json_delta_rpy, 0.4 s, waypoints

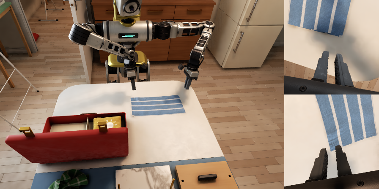R 299 18 77, 29 13 -95, 96 -5 28, 17. L 314 347 76, 21 -14 -97, -98 -2 -21, 14. Base. Camera 1170 -54 841, -72 10 -68, 11 99 3

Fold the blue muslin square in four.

{"right": {"position": {"x": 11.8, "y": 16.1, "z": 8.4}, "rotation": {"roll": 0.7, "pitch": 3.0, "yaw": -9.6}, "grip": 0.22}, "left": {"position": {"x": -0.1, "y": 0.0, "z": -0.3}}}
